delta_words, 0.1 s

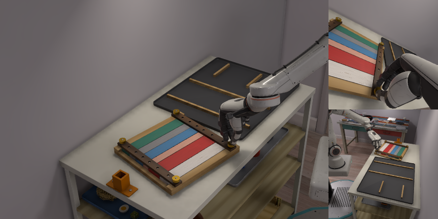R 191 1056 1393, -1 100 4, -42 -4 91, 9, tips 22 52 176, 34 81 178, 9 82 178, -14 57 93, -30 55 84. Base. Camera 1132, -2 55 83, 100 4 0

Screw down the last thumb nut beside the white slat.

R right 1 up 1 ccw 17 open 1t500500500m500500500r500500500l500500500 B500500500
